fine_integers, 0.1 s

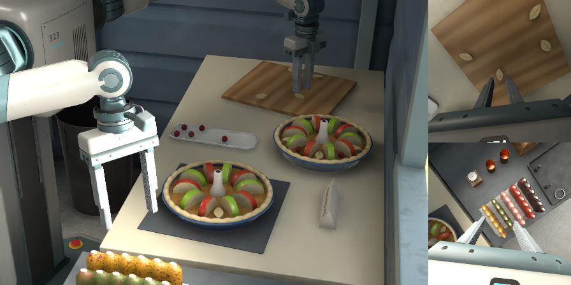R 577 -453 219, 15 -9 -99, -50 -87 0, 80. L 578 508 55, 0 0 -100, 44 90 0, 32. Base. Camera 1140 -1304 958, -37 78 -51, 90 43 1
57693,-45324,21907,29795,-7962,2559,8019,57846,50818,5484,-7164,-30570,-47,3246,0,0,0

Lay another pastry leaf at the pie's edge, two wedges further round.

57686,-45315,21916,29802,-7962,2544,8019,57844,50831,5133,-7294,-30534,-42,3247,-1,-5,4
